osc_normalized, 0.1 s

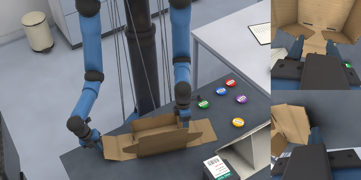R 508 -219 43, -6 34 -94, 18 -92 -34, 0. L 425 195 93, 7 0 -100, -98 -19 -7, 59. Base. Camera 1525 112 1412, -72 -8 -69, -1 99 -11

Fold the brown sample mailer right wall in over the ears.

[-0.005, -0.001, -0.007, 0.000, 0.000, 0.000, 1.00, -0.009, 0.003, -0.008, 0.000, 0.000, 0.000, -0.03, 0.000, 0.000, 0.000]
